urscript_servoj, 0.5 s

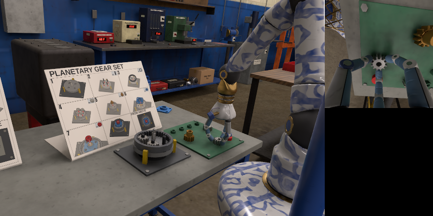R joints 35 21 33 129 -20 35 21, 405 -33 22, 0 0 -100, 99 -15 0, 35, tips 0 -25 147, 22 13 147, -22 13 147. Torso joints 505. Base. Camera -279 599 444, 83 -46 -33, -46 -89 7
servoj([0.6022, 0.3715, 0.5674, 2.2482, -0.3442, 0.6046, 0.3717])
rq_move(192)
set_thumb([0.000, -0.025, 0.147])
set_index([0.022, 0.013, 0.147])
set_middle([-0.022, 0.013, 0.147])
set_torso([0.505])
set_base([0.000, 0.000, 0.0000])

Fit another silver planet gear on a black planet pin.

servoj([0.5870, 0.3361, 0.6108, 2.2255, -0.3081, 0.6614, 0.3461])
rq_move(224)
set_thumb([0.000, -0.013, 0.142])
set_index([0.009, 0.005, 0.140])
set_middle([-0.009, 0.005, 0.141])
